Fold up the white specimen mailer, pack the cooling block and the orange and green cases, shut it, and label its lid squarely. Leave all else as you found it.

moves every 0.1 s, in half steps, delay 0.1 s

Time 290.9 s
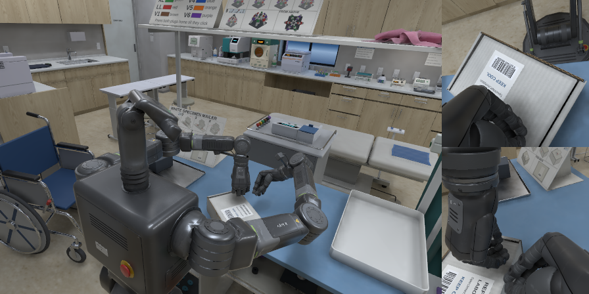C527 R548667474448577462456514589000t515541624i521551626m504550624r488551622l473553609e571638395 L526673481502590543503457590000t514459623i522449626m504450624r487449622l472447609e453620487

R524476499508490490500 L480486425506542496500
R520482499508490490500 L478490426506542496500
R518486499508490490500 L477492428506542496500i499502499
R518486499508490490500 L477492428506540496500e506490496
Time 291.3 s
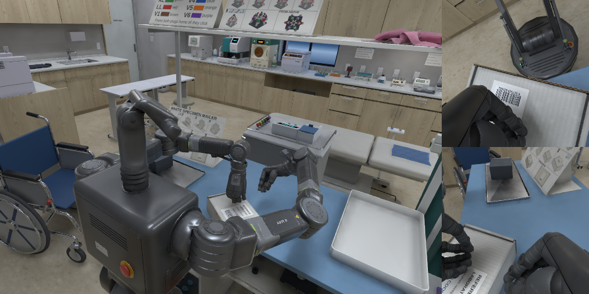C527 R554664474455581464451511587000t515541624i521551626m504550624r488551622l473553609e571634397 L523671467517588545526452584000t514459623i522449626m504450624r487449622l472447609e453619487

R520486497508490490500 L475494428506540496500e506488496
R520486497508488490500 L471496428508540497500t501496500i500503499
R521486496511488489500 L468498429508540497500
R520486497511488489500 L464498429506540496500
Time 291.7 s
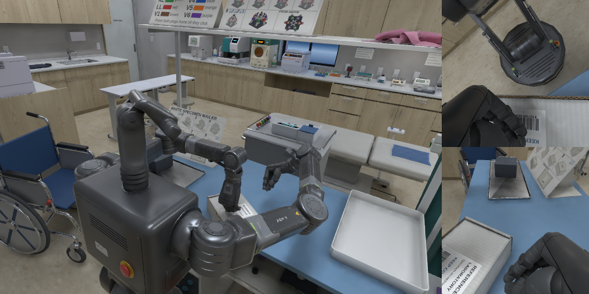C527 R558662474462586466446510583000t515541624i521551626m504550624r488551622l473553609e571631398 L520670453531585543546447571000t514459624i521449625m504450625r487449622l472447609e454617487

R521488496511488489500 L457502429506542496500
R519488497509488488500 L452508427505542498500i499503499
R517490496508490490500 L448518430505540498500
R517490496508490490500 L456538437505534498500e515512489
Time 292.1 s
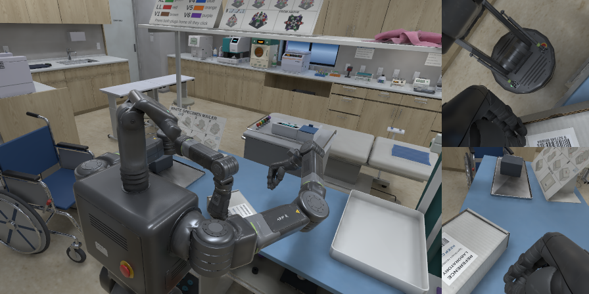C527 R564660473472591470439508579000t515541624i521551626m504550624r488551622l473553609e571628399 L512672437545582535564443552000t514458624i521449626m504450625r487449622l472447609e456618485

R517492496508490490500 L470560447503526497500
R512492498507492492500 L490580470503514499500
R507496499504496495500 L506590490500506500500
L519568506
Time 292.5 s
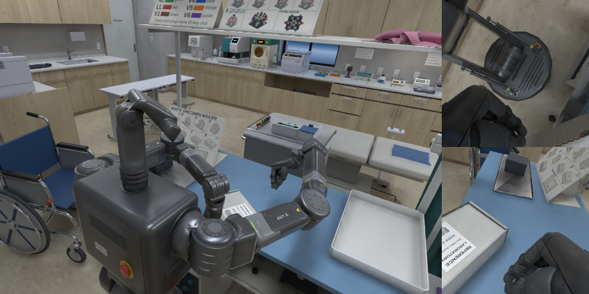C527 R567659473477593472436507576000t515541624i521551626m504550624r488551622l473553609e571627398 L509683430550581531569441542000t514458624i521449626m504450625r487449622l472447609e458622483

L526536510
L529508514500498500500
L531500514500496500500
L533498515501494498500t501498499i500503499
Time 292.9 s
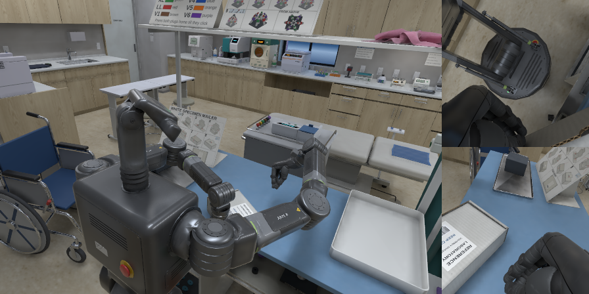C527 R567659473478594473436507576000t515541624i521551626m504550624r488551622l473553609e571627398 L514691432549581531569442543000t514458624i521449626m504449625r487449622l472447609e460627482

L534498518501492498500
L534498518500492500500e507514492
L531498519500492500500e506528491
L531498519500492500500e504538491
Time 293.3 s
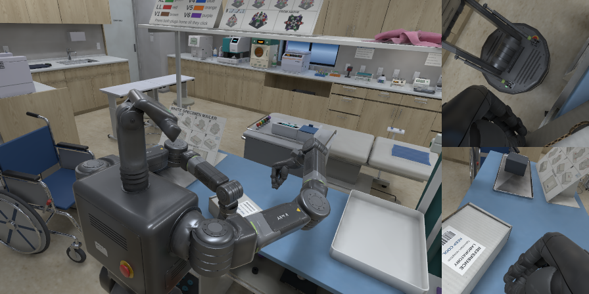C527 R567659473478594473436507576000t515541624i521551626m504550624r488551622l473553609e571627398 L521691436548581533567442546000t514458624i521449626m504449625r487449622l472447609e462628480

L530498521501492498500e504536489
L530498523501492498500e504524491
L527498524501492498500
L527498524500492500500
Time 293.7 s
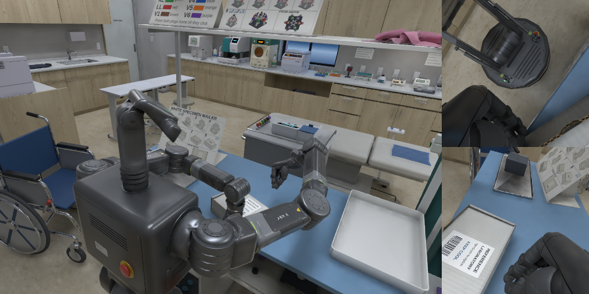C527 R567659473478594473436507576000t515541624i521551626m504550624r488551622l473553609e571627398 L528691441546581536564441550000t514458624i521449626m504449625r487449622l472447609e463635478

L527498524500492500500
L526498526500492500500
L525498525501494498500
L515496517501496498500
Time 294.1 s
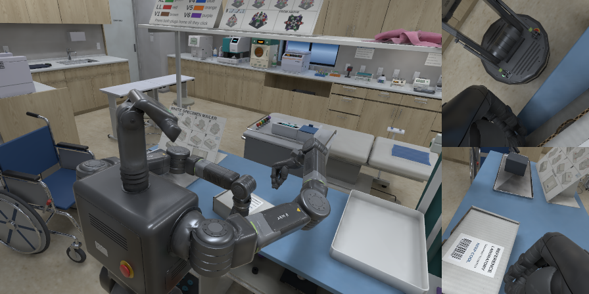C527 R567659473478594473436507576000t515541624i521551626m504550624r488551622l473553609e571627398 L532691445544581538562442553000t514458624i521449626m504449625r487449622l472447609e464634477

hold
Lt501497499
hold
hold
L478484489
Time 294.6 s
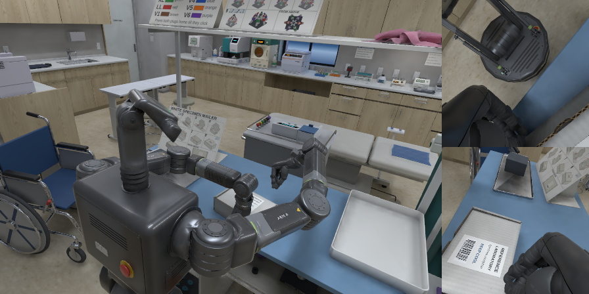C527 R567659473478594473436507576000t515541624i521551626m504550624r488551622l473553609e571627398 L534690446544581539561441553000t514458624i521449626m504449625r487449622l472447609e465634477

L455468484
R492498499503498499500 L431452507
R486500497503498497500 L417442540
R482506497505496493500 L410442563
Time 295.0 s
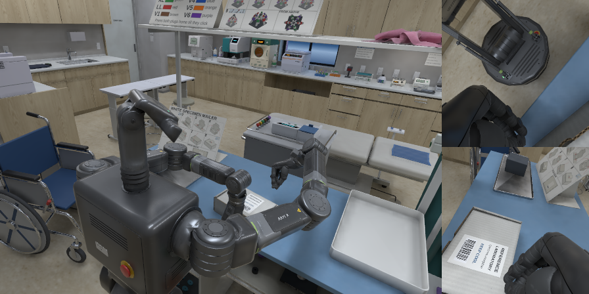C527 R566659473479594474435507576000t515541624i521551626m504550624r488551622l473553609e572628397 L523683448545581539561441553000t514458624i521449626m504449625r487449622l472447609e457631483

R477508497505496493500 L408446569
R470514494507494492500 L408448569499498502500t501503500i500497500m500495501r500494500l499494501
R464516492511494489500 L408446569497494503500t501514501i501486501m500488501r500486501l499488501e401470549
R461520491512492487500 L414448571494484504500t501521501i500479500m500477501r500482500l500480500e402472541
